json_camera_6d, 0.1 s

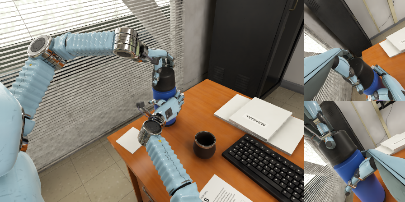R 47 -15 794, -43 -25 87, 86 -39 32, 100, tips 17 32 127, 25 149 126, 7 150 127, -11 150 122, -27 143 105. L 42 -104 717, 8 79 61, -56 54 -63, 99, tips 16 -33 127, 25 -148 127, 6 -148 127, -11 -141 122, -28 -140 106. Camera 618, -9 -79 -61
{"right": {"position": [0.047, -0.015, 0.794], "rotation": [-0.262, -0.886, -0.382, 0.863, -0.392, 0.318], "gripper": 0.100, "thumb": [0.017, 0.032, 0.127], "index": [0.025, 0.149, 0.126], "middle": [0.007, 0.150, 0.127], "ring": [-0.011, 0.150, 0.122], "little": [-0.027, 0.143, 0.105]}, "left": {"position": [0.042, -0.104, 0.717], "rotation": [0.825, 0.287, -0.487, -0.559, 0.540, -0.629], "gripper": 0.099, "thumb": [0.016, -0.033, 0.127], "index": [0.025, -0.148, 0.127], "middle": [0.006, -0.148, 0.127], "ring": [-0.011, -0.141, 0.122], "little": [-0.028, -0.140, 0.106]}}

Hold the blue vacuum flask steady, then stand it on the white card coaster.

{"right": {"position": [0.048, -0.011, 0.797], "rotation": [-0.258, -0.888, -0.381, 0.863, -0.389, 0.323], "gripper": 0.086, "thumb": [0.015, 0.055, 0.128], "index": [0.024, 0.122, 0.130], "middle": [0.007, 0.133, 0.128], "ring": [-0.010, 0.144, 0.123], "little": [-0.027, 0.138, 0.107]}, "left": {"position": [0.040, -0.104, 0.721], "rotation": [0.527, 0.483, -0.699, -0.846, 0.377, -0.377], "gripper": 0.084, "thumb": [0.017, -0.054, 0.129], "index": [0.023, -0.123, 0.130], "middle": [0.007, -0.133, 0.127], "ring": [-0.010, -0.136, 0.122], "little": [-0.028, -0.141, 0.106]}}
